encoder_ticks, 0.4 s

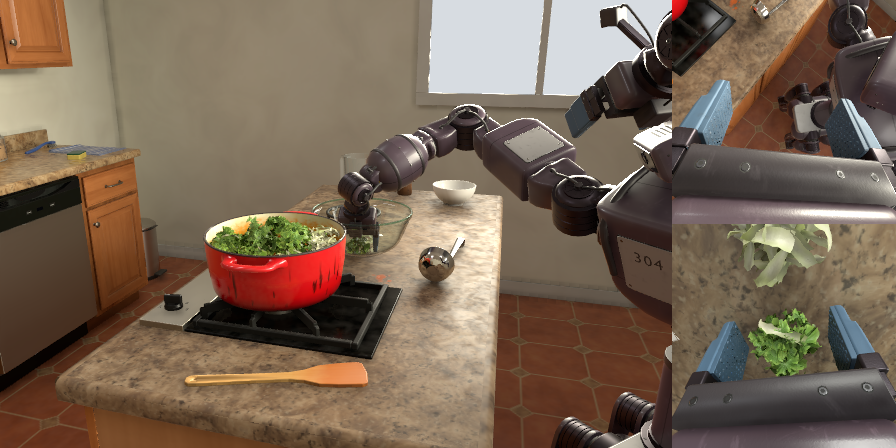R joints 86 120 -84 101 -88 79 133, 480 -673 946, -22 -28 -93, -79 62 1, 80. L joints 113 49 -20 108 -53 86 -1, 486 18 1344, -27 -76 -60, -96 28 8, 94. Torso joints 130. Camera 1195 527 1436, -45 -84 -30, -88 48 0
3024,3408,1093,3201,1048,2951,3557,80,3334,2602,1818,3276,1444,3022,2034,94,130

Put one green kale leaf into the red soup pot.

3019,3404,1089,3201,1046,2939,3562,44,3335,2602,1817,3275,1443,3022,2034,94,129
